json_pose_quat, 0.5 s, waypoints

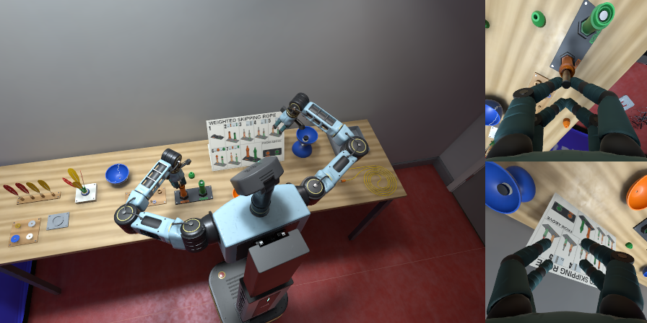R 492 -345 322, 24 10 -97, -39 92 0, 42, tips 19 -29 131, 19 29 131, -19 29 131, -19 -29 131. L 461 220 175, 1 2 -100, -95 -31 -2, 7, tips 19 11 130, 19 -11 131, -19 -6 130, -19 4 130. Base. Camera -336 275 1541, 49 -25 -84, -39 -92 4
{"right": {"position": [0.492, -0.345, 0.322], "rotation": [0.130, -0.198, 0.971, 0.024], "gripper": 0.042, "thumb": [0.019, -0.029, 0.131], "index": [0.019, 0.029, 0.131], "middle": [-0.019, 0.029, 0.131], "ring": [-0.019, -0.029, 0.131]}, "left": {"position": [0.461, 0.220, 0.175], "rotation": [0.012, -0.811, 0.586, 0.000], "gripper": 0.007, "thumb": [0.019, 0.011, 0.130], "index": [0.019, -0.011, 0.131], "middle": [-0.019, -0.006, 0.130], "ring": [-0.019, 0.004, 0.130]}, "base": [0.000, 0.000, 0.000]}

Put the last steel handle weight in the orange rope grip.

{"left": {"position": [0.461, 0.220, 0.159], "rotation": [0.009, -0.811, 0.586, 0.000], "gripper": 0.000, "thumb": [0.019, -0.005, 0.122], "index": [0.019, 0.017, 0.114], "middle": [-0.019, 0.019, 0.115], "ring": [-0.019, -0.019, 0.114]}}
